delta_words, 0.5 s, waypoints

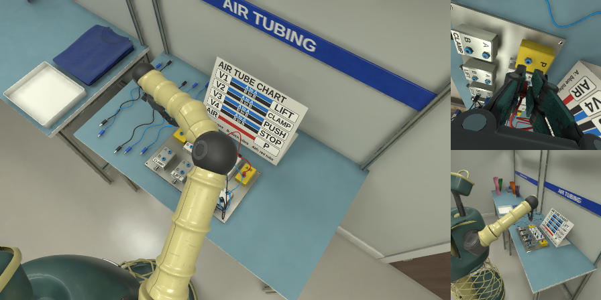R -212 1046 640, 33 91 -25, 60 0 80, 13. Base. Camera 1191, 0 90 43, 100 0 0

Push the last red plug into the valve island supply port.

R down 36 away 1 cw 1 close 13 B500500500
